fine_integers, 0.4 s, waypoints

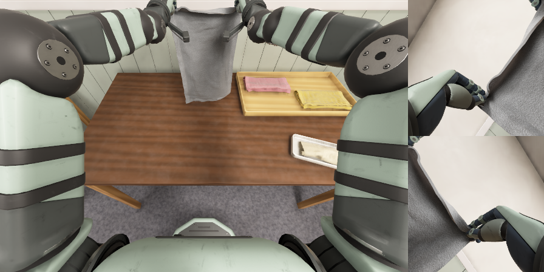R 774 -116 455, 86 1 -51, 51 17 85, 0, tips 13 35 106, 19 47 107, 1 42 105, -10 38 102. L 774 105 454, 86 0 -51, -51 17 -85, 0, tips 13 -32 105, 19 -42 106, 4 -43 106, -10 -38 102. Base. Head 0 55. Camera 128 0 623, 57 0 -82, 0 -100 0
77417,-11613,45474,14290,17099,8208,0,1331,3480,10553,1905,4659,10678,121,4235,10508,-1016,3803,10204,77421,10544,45409,-14328,17010,-8138,0,1290,-3221,10476,1874,-4249,10562,384,-4289,10554,-1028,-3850,10245,0,0,0,8,9614

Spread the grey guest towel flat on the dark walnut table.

81629,-11553,43677,14132,16659,8529,0,1736,7244,8317,1493,2119,9448,390,3245,9899,-1014,3790,10199,81377,10507,43598,-14145,16611,-8498,0,1757,-6736,8438,1448,-2016,9333,418,-3243,9946,-1025,-3912,10237,4,16,-3,2,9614
